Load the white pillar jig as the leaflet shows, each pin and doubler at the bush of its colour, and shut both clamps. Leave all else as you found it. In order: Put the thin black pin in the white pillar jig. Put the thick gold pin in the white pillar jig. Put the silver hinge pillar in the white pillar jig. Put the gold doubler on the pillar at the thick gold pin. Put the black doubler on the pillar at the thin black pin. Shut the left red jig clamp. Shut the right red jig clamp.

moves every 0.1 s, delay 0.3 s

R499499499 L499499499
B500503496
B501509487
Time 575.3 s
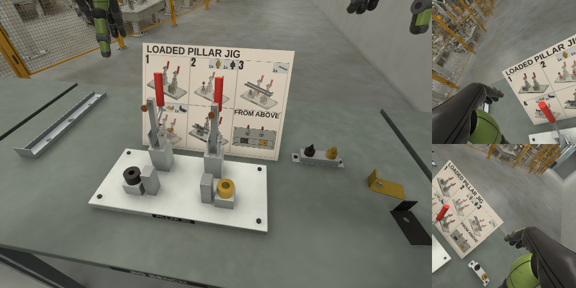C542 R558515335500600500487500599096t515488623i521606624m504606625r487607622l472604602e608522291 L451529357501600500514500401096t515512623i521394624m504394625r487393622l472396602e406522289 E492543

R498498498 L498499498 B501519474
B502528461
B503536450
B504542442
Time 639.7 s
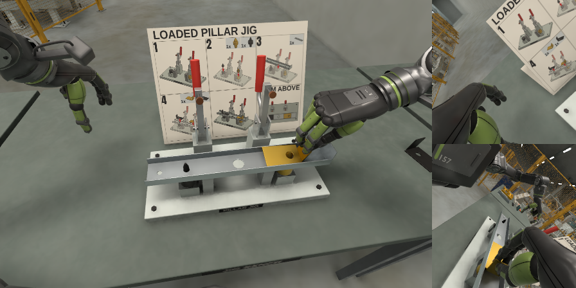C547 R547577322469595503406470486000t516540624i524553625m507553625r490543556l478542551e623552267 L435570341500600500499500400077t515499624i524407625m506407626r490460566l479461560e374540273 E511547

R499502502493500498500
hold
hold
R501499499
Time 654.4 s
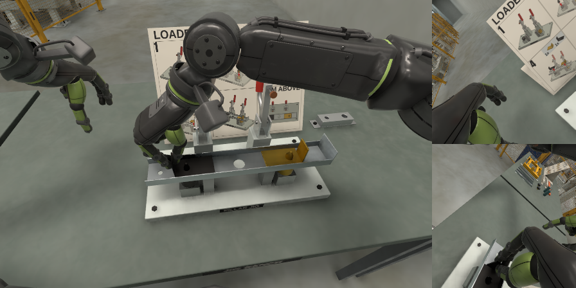C547 R478577313508600505401508486000t514537624i523551626m506551625r490543556l478542551e571534302 L436570341500600500499500400077t515499624i524407625m506407626r490460566l479461560e374540273 E511547

Rt501487500i500517501m500515500r500499502l500500503
Rt501489500i500514500r500498506l501498505
Rt501495500r500498504l501497505
Rt500501500i500502499r500498506l500498504
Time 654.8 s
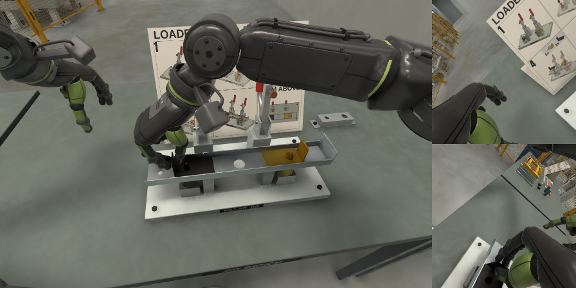C547 R479577313508600505401509485012t514531624i523558626m506559625r490543556l478542552e571534302 L435570341500600500499500400077t515499624i524407625m506407626r490460566l479461560e374540273 E511547

Rr500499505l500500503
Rl500500502
Rl500500502
R501497499r500500501
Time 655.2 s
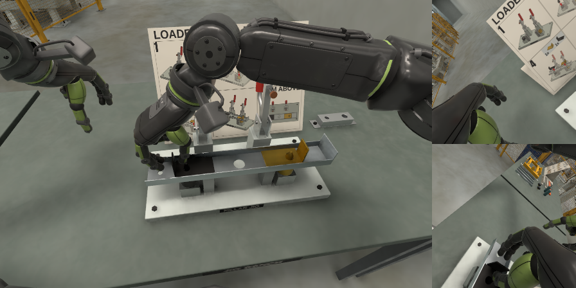C547 R479577313508600505401508485026t515526624i523567625m506567625r490540563l478539557e571534302 L436570341500600500499500400077t515499624i524407625m506407626r490460566l479461560e374540273 E511547

R501488499l501500501
R501479500500503500500t500497500i500503500m500503500
R503470506500512500500
R506465512499522499500t500493500i500507500m500507500
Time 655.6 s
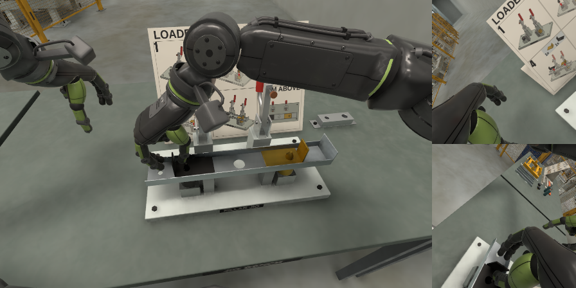C547 R479575313508600505401509486025t515527624i523567625m506567625r490540566l478539559e571533301 L436570341500600500499500400077t515499624i524407625m506407626r490460566l479461560e374540273 E511547

R508465518499529499500t500494500i500506500m500506500e502466487
R510467523500533499500t500494500i500506500m500506500
R512465528499534499500t500489500i500510500m500510500
R514462533499533499500t500494500i500506500m500506500
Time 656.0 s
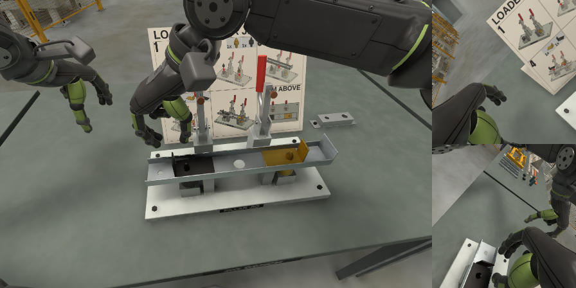C547 R481562319510600501402509515038t515521624i523573625m506574625r490540566l479539560e572522297 L436570341500600500499500400077t515499624i524407625m506407626r490460566l479461560e374540273 E511547

R516459537499534499500t500484500i500515500m500515500
R517460538499534499500t500495500i500505500m500504500e481475487
R519467537499533499500t500485500i500514500m500514500e479479489
R519479533499531500500t500494500i500505500m500505500e481487493
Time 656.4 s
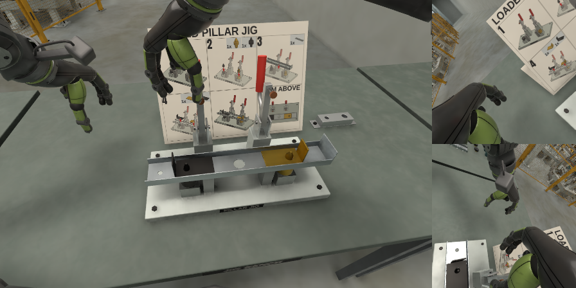C547 R486545333510599493422512562058t515511625i523584626m506584625r490540566l479539560e569510292 L435570341500600500499500400077t515499624i524407625m506407626r490460566l479461560e374540273 E511547

R515504523500523500500t501484499i500512500m500517500
R511523511500513500500t501488498i500509499
R507526496500505500500
R505518483t500497499i500505499
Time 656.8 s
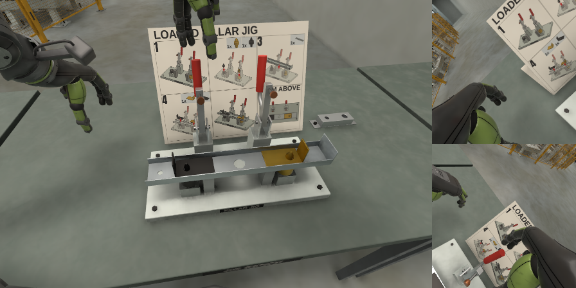C547 R494538347506599487457514589085t515497625i523596626m507596626r490540566l479539560e563504289 L436570341500600500499500400077t515499624i524407625m506407626r490460566l479461560e375540273 E511547

R504505474
R504495468500500499500e512488488
R505491464e512485485
R507492462i500493503
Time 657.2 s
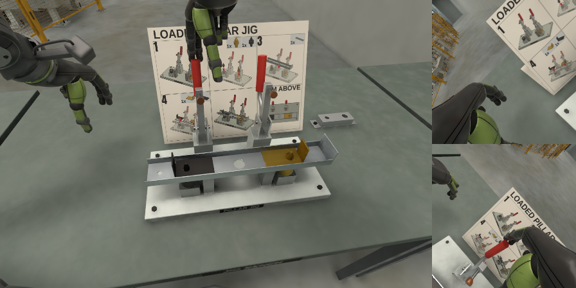C547 R496546342505599488461513591096t515488623i524610623m507606625r490540566l479539560e569505288 L436570341500600500499500400077t515499624i524407625m506407626r490460566l479461560e374540272 E511547

R508494462i499492503
R507497462i498492503
R507501461
R507504462i498494502e512491486
